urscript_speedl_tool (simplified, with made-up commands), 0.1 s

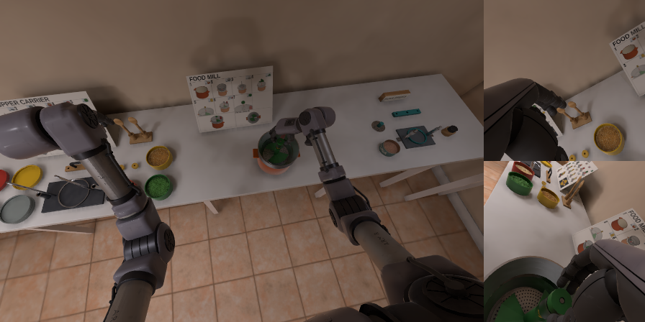R 170 738 422, 0 100 0, -94 0 33, 34, tips 15 22 124, 23 72 125, 5 71 125, -11 40 66, -27 38 59. L -374 468 273, 0 100 0, 35 0 -94, 96, tips 15 12 123, 26 -105 124, 5 -106 125, -16 -106 122, -40 -102 103. Base. Camera 930, 0 92 40, 100 0 0

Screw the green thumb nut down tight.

right: speedl(in_tool([0.000, 0.001, -0.006, -0.02, -0.01, -0.57]), a=5)
right: rq_move(163)
right: set_thumb([0.000, 0.000, 0.000])
right: set_index([0.000, 0.000, 0.000])
right: set_middle([0.000, 0.000, 0.000])
right: set_ring([0.000, 0.000, 0.000])
right: set_little([0.000, 0.000, 0.000])
left: speedl(in_tool([0.000, 0.000, 0.000, 0.00, 0.00, 0.00]), a=5)
left: rq_move(0)
left: set_thumb([0.000, 0.000, 0.000])
left: set_index([0.000, 0.000, 0.000])
left: set_middle([0.000, 0.000, 0.000])
left: set_ring([0.000, 0.000, 0.000])
left: set_little([0.000, 0.000, 0.000])
set_base([0.000, 0.000, 0.00])
